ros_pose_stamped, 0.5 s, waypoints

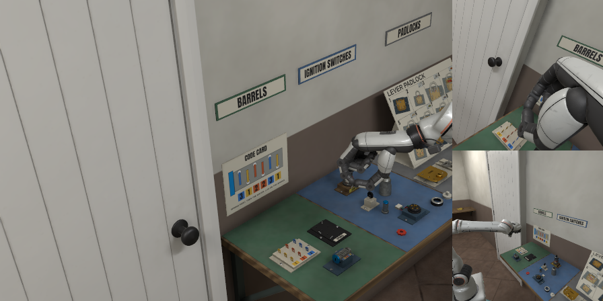R 494 125 287, 11 47 -88, 72 57 40, 0, tips 24 57 155, 26 74 157, 10 62 96, -14 59 86, -30 57 77. Base. Camera -526 939 1144, 79 -36 -49, -45 -89 -8
pose: {position: {x: 0.4939, y: 0.1254, z: 0.2874}, orientation: {x: -0.392, y: -0.885, z: -0.246, w: 0.047}}
gripper: {position: 0.0000}
thumb: {thumb_x: 0.0239, thumb_y: 0.0566, thumb_z: 0.1547}
index: {index_x: 0.0265, index_y: 0.0742, index_z: 0.1571}
middle: {middle_x: 0.0096, middle_y: 0.0620, middle_z: 0.0962}
ring: {ring_x: -0.0137, ring_y: 0.0586, ring_z: 0.0855}
little: {little_x: -0.0303, little_y: 0.0573, little_z: 0.0775}
base: {forward: 0.0000, left: 0.0000, turn_left: 0.000}

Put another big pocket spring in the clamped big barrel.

pose: {position: {x: 0.5157, y: 0.1139, z: 0.1691}, orientation: {x: -0.465, y: -0.876, z: -0.129, w: 0.007}}
thumb: {thumb_x: 0.0243, thumb_y: 0.0591, thumb_z: 0.1543}
index: {index_x: 0.0275, index_y: 0.0715, index_z: 0.1553}
middle: {middle_x: 0.0094, middle_y: 0.0620, middle_z: 0.0970}
ring: {ring_x: -0.0138, ring_y: 0.0588, ring_z: 0.0853}
little: {little_x: -0.0300, little_y: 0.0572, little_z: 0.0783}
